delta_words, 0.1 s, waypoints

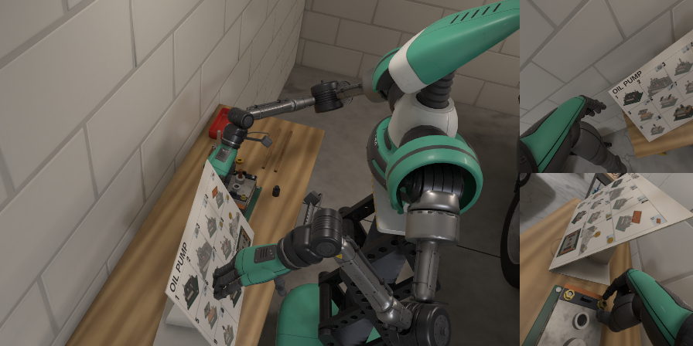R -2 1046 1076, 1 100 0, -49 1 -87, 9, tips 16 30 125, 16 63 125, 6 43 72, -10 40 64, -22 39 58. L 68 789 554, 0 100 0, 100 0 -9, 96, tips 15 12 123, 21 -106 124, 4 -106 125, -13 -107 122, -28 -104 102. Base. Camera 1132, 7 67 74, 99 -11 0

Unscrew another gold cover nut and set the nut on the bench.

R down 1 away 1 cw 42 close 1t499500500i499500500m500500502r500500501l500500500 L right 0 tipaway 0 B500500500
